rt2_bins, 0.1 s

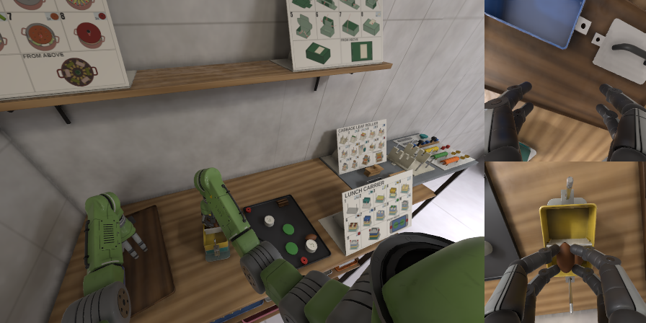R 561 -57 990, 0 0 -100, 15 99 0, 14, tips 19 -15 146, 18 15 146, -18 18 147, -18 -16 147. L 594 284 951, 0 0 -100, 86 52 0, 105, tips 18 61 147, 18 -60 147, -18 -61 147, -18 61 147. Base. Camera 116 -27 1689, 72 -25 -65, -32 -95 0

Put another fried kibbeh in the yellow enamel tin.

0 131 127 126 121 129 128 255 128 128 128 128 128 128 128 128 128 128 128 128 128 128 128 128 128 128 42 128 128 128 128 128 128 128 128 128 128 128 128 128 128 128
